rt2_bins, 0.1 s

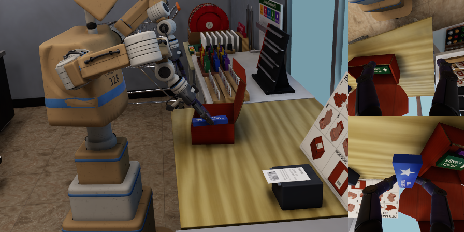R 454 -178 125, 60 10 -80, -16 99 0, 35, tips 0 -26 146, 0 26 146. L 327 203 157, 21 -10 -97, 13 99 -8, 126, tips 0 78 144, 0 -77 145. Base. Camera 510 -1633 669, -11 93 -34, 99 10 -7

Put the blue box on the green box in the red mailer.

0 128 151 128 128 127 121 214 128 128 128 128 128 128 128 128 128 128 128 128 0 128 128 128 128 128 128 128 128 128
